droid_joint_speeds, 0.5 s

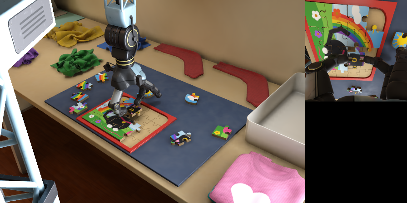R joints 15 75 0 109 8 -5 7, 553 -136 801, 1 -1 -100, 86 -51 2, 41, tips 0 -33 158, 30 116 164, 0 31 160, -30 116 164. Torso joints 809. Camera -423 -435 1520, 81 18 -56, 19 -98 -4

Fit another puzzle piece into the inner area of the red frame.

[-0.02, 0.01, 0.00, 0.00, 0.03, -0.01, 0.03, 0.76, 0.000, 0.000, 0.000, 0.000, 0.000, 0.000, 0.000, 0.000, 0.000, 0.000, 0.000, 0.000, 0.000]
